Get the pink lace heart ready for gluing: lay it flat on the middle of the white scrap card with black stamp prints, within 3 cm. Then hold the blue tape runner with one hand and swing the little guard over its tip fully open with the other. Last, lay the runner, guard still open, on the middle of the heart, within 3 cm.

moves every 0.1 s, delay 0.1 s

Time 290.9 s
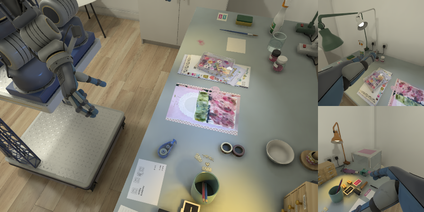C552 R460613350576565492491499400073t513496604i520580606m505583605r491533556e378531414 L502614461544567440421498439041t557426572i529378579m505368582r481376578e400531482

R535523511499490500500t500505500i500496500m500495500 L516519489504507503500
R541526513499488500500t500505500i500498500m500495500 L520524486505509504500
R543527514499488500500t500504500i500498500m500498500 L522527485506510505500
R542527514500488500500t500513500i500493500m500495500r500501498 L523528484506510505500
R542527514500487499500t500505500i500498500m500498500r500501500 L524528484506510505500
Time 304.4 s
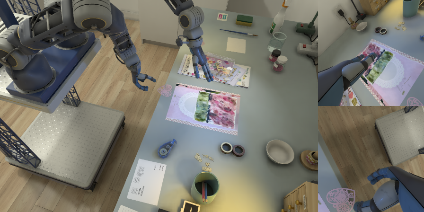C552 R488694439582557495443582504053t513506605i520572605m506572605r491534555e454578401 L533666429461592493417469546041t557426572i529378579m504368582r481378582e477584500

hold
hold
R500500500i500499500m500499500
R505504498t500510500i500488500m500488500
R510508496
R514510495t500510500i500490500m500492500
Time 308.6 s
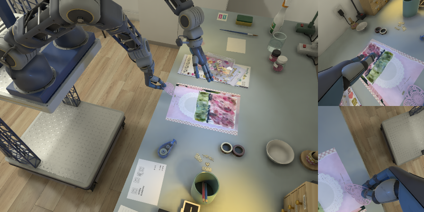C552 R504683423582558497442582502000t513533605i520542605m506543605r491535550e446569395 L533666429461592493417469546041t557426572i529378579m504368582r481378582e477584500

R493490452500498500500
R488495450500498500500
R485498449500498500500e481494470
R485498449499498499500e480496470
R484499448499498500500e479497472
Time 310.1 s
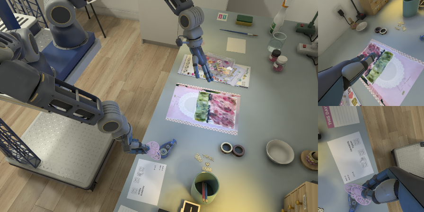C552 R484681342582557507443582495000t513533605i520542605m506543605r491535550e402577342 L533666429462592493417469546041t557426572i529378579m504368582r481378582e477584500

R488510459499498500500
R491510466
R493509475500499500500
R496505485
hold
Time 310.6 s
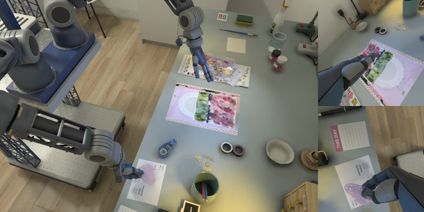C552 R480686326581558509443582494000t513533605i520542605m506543605r491535550e394587334 L533666429462592493417469546041t557426572i529378579m504368582r481378582e477584500

R499499499
hold
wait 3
R500499502
hold
hold
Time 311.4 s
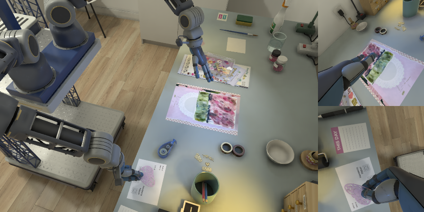C552 R480686326581558509443582494000t513533605i520542605m506543605r491535550e394587334 L533666429462592493417469546041t557426572i529378579m504368582r481378582e477584500

hold
R500506501500500501500
R500512501500500503500
R500516501500500504500
R500515501499500505500
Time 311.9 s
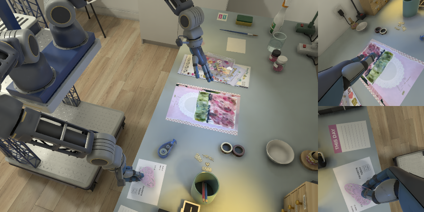C552 R481691326579560509440580493000t513533605i520542605m506543605r491535550e397590334 L533666429462592493417469546041t557426572i529378579m504368582r481378582e477584500

R500512501499500506500
R500509501499500508500
R500507500499500508500
R500504500499500506500
hold
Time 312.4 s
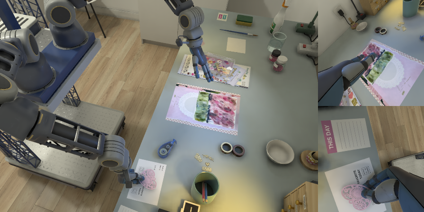C552 R481696326571570508431572492000t513533605i520542605m506543605r491535550e404592335 L533666429462592493417469546041t557426572i529378579m504368582r481378582e477584500

R499500501500500501500
hold
hold
R500499500499500503500t501505498i500498499m499499499
R500498500499500506500t500502500i500499500m500499500
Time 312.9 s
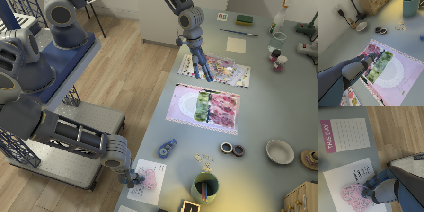C552 R481697326570571508430571492000t513533605i520542605m506543605r491535550e405592335 L533666429462592493417469546041t557426572i529378579m504368582r481378582e477584500

R500498500499500510500t500499500i500501500m500501500
R499498500499500514500t500497500i500503500m501503500
R500498501499500516500t500495500i500505500m500505500
R500498501498500516500t500485499i501518500m500514500r500499502
R501498501498500515500t500487499r500499504
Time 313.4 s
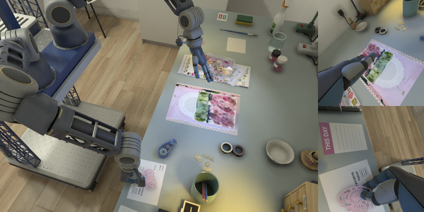C552 R480697326550586506414550490009t512527605i520547607m506549605r491535550e416594340 L533666429462592493417469546041t557426572i529378579m504368582r481378582e477584500

R501498501498500514500t500493500i500513499r500499504
R500498501499500511500i499505499r500500503
R499498500499500507500r500500502
R499499500499500504500m499501500
hold
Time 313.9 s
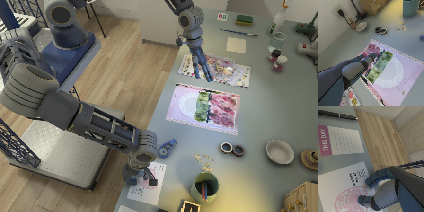C552 R480696326534594504407534489027t512519605i519559605m506559605r491534555e424596343 L533666429462592493417469546041t557426572i529378579m504368582r481378582e477584500

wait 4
R499499500
hold
hold
hold
R492495499t500489500i500512500m500511500
R485491499500499499500t500478500i500522500m500522500
R486490499499496498500
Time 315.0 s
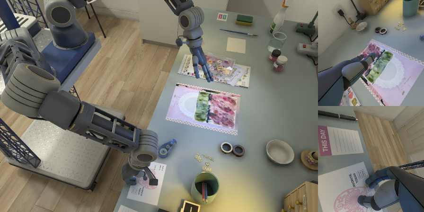C552 R478695326534594503407534489037t512515605i520564606m505565605r491534555e421594343 L533666429461592493417469546041t557426572i529378579m504368582r481378582e477584500

R492490500497492497500
R495488500495487496500
R495486500493484495500
R495485500493483495500
R495485500493483495500
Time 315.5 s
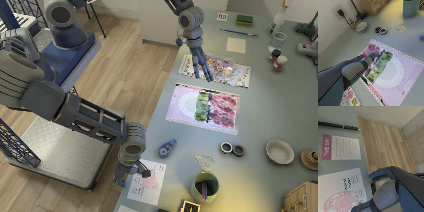C552 R474690325540592504414539467070t512498605i519580605m505581605r491534555e415583344 L533666429461592493417469546041t557426572i529378579m504368582r481378582e477584500

R497485501493483494500
R498487502493483494500
R499489503493484494500
R500491504493484495500
R502493505493483495500e494490504
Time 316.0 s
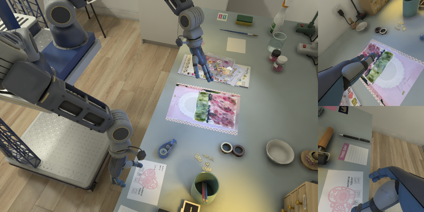C552 R474683326547588505431541441071t512497605i519580605m505581605r491534555e411575347 L533666429461592493417469546041t557426572i529378579m504368582r481378582e477584500

R503494507493483494500
R505496508493483494500
R506497509493483494500 L499499500
R507500510493483495500 L496498496497500500500
R507501511493484495500 L493496490494500500500
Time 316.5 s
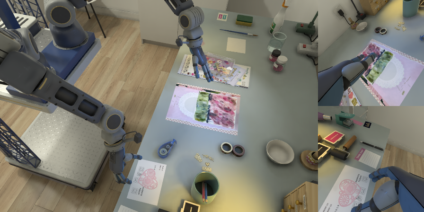C552 R477681330554583511461537416071t512497605i519580605m505581605r491534555e409570349 L533666428462592493417469546041t557426572i529378579m504368582r481378582e477584500

R509501511493483494500e494508491 L488495484490499501500
R509500511493483494500e491511488 L485493478486499501500
R508501511493483494500 L482493476484498501500
R509501511493483494500 L481492474483498501500
R509501511493483494500 L481492473483499502500
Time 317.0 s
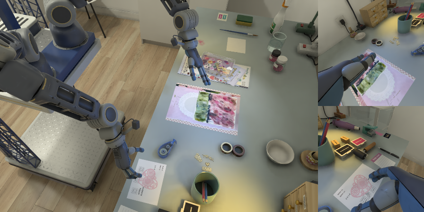C552 R482682336558580518492528404071t512497605i519580605m505581605r491534555e406575344 L526663417461588472416479550041t557426572i529378579m504368582r481378582e477586505

R509501511493483494500 L482493474483499502500
R509500511493483494500 L481493473483498501500
R508500510493483494500 L481493473483498501500
R508501511493483494500 L482493475484499501500
R509501511493483494500 L484494478485499501500
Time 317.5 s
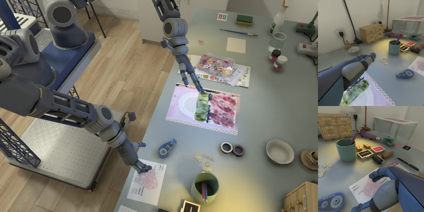C552 R487683342559576527525514404071t512497605i519580605m505581605r491534555e401583338 L516659402460574446415493552041t557426572i529378579m504368582r481378582e478592508

R509500511493484495500 L488495483489499501500
R508500509494486495500 L491497489492499501500
R506500507495489496500 L495498494
R503500505497492497500
R501499503
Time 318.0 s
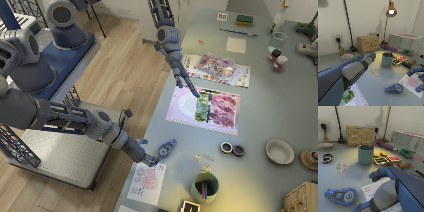C552 R491683347558575533549501413071t512497605i519580605m505581605r491534555e399590335 L512657394460564434414500552041t557426572i529378579m504368582r481378582e480596508

R500500501500498499500
R500499501
R499499501500500500500
hold
R500500501
